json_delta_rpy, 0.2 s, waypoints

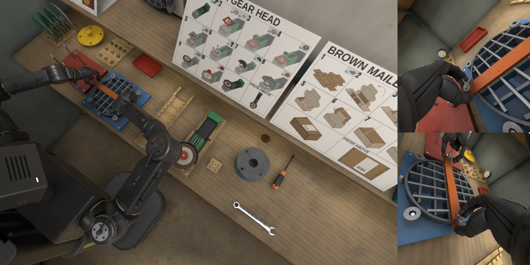R 484 136 73, -2 0 -100, 64 77 -2, 28, tips 13 19 105, 20 59 105, 6 60 105, -8 34 55, -18 33 50. L 486 365 73, 4 -1 -100, -100 0 -4, 28, tips 12 -19 105, 20 -60 105, 5 -59 105, -8 -34 55, -18 -33 49. Base. Camera 273 -409 1013, 29 18 -94, 57 -82 2

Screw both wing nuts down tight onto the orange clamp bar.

{"right": {"position": {"x": -2.0, "y": -0.7, "z": 20.2}, "rotation": {"roll": 0.5, "pitch": -0.5, "yaw": 0.0}, "thumb": {"thumb_x": -0.1, "thumb_y": 0.1, "thumb_z": 0.0}, "index": {"index_x": 0.0, "index_y": 0.1, "index_z": 0.0}, "middle": {"middle_x": 0.0, "middle_y": 0.1, "middle_z": 0.0}, "ring": {"ring_x": 0.0, "ring_y": 0.4, "ring_z": -0.1}, "little": {"little_x": 0.0, "little_y": 0.1, "little_z": -0.1}}, "left": {"position": {"x": -0.3, "y": 0.2, "z": 19.3}, "rotation": {"roll": 0.2, "pitch": -0.1, "yaw": 0.0}, "grip": 0.35, "thumb": {"thumb_x": 0.2, "thumb_y": 0.5, "thumb_z": 0.0}, "index": {"index_x": 0.0, "index_y": -1.0, "index_z": 0.5}, "middle": {"middle_x": 0.0, "middle_y": -0.5, "middle_z": -0.1}, "ring": {"ring_x": 0.0, "ring_y": 0.0, "ring_z": -0.5}, "little": {"little_x": 0.5, "little_y": -0.1, "little_z": -0.7}}}
